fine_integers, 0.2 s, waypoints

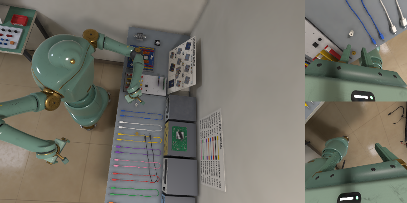R 300 -458 276, 0 0 -100, 0 -100 0, 110. L 509 40 121, -1 1 -100, -54 -84 0, 32. Base. Camera 647 -355 1371, 0 34 -94, 91 40 14
29991,-45773,27610,-31415,14,16,11000,50871,3974,12109,-30109,8742,223,3182,0,0,0

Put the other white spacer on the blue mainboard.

29987,-45768,27609,-31414,13,24,11000,53579,4796,9055,-29583,10440,36,3182,-3,-2,2
